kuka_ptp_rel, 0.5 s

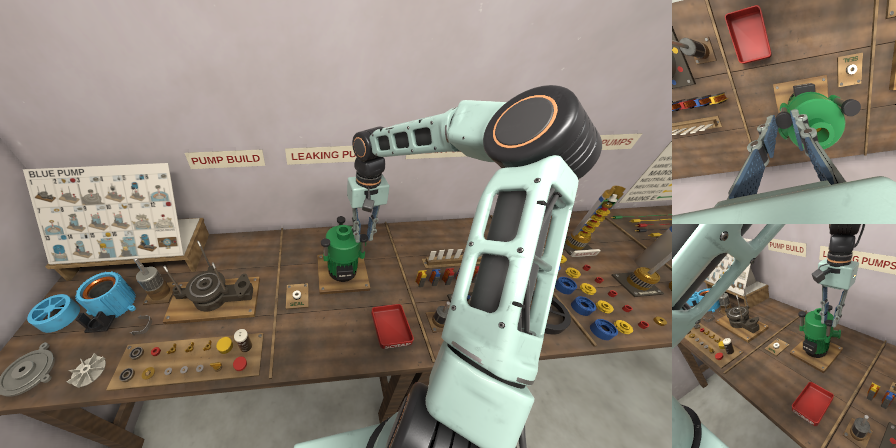R joints 43 47 53 92 -41 63 -158, 558 -73 223, -1 0 -100, 0 100 0, 26. Torso joints 436. Base. Camera 2 119 779, 73 -14 -66, -19 -98 0

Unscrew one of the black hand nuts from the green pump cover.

PTP_REL {A1 -4.89, A2 -4.67, A3 -10.66, A4 -3.92, A5 10.03, A6 -0.97, A7 40.63}
GRIP(20.2)
